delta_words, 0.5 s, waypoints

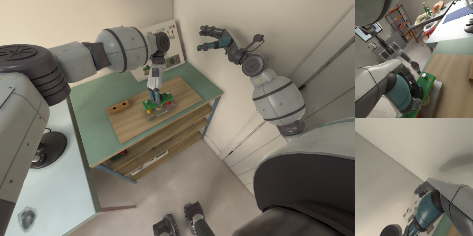R 111 287 607, -98 1 18, 18 -6 98, 119, tips 21 -14 152, 30 130 154, 6 130 155. L -111 525 481, 0 100 0, 3 0 100, 46, tips 23 -24 153, 30 -91 155, 5 -90 154. Base. Camera 653, 0 84 54, 100 0 0

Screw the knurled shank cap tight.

R right 0t500500500m500500500 L left 3 near 1 ccw 10 close 15t490480495i500514497m501507498 B500500500
